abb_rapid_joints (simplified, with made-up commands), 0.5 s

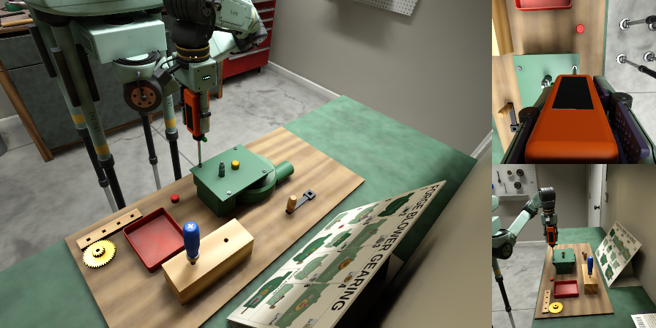R joints -66 115 51 117 49 108 26, 539 -14 255, 2 1 -100, -100 4 -2, 41. Torso joints 615. Camera 994 -318 623, -51 54 -68, 67 74 8
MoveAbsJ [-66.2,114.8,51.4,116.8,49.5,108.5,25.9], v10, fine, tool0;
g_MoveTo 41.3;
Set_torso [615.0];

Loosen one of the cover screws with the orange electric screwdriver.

MoveAbsJ [-66.3,115.4,50.4,115.5,48.6,109.6,26.2], v20, fine, tool0;
g_MoveTo 31.9;
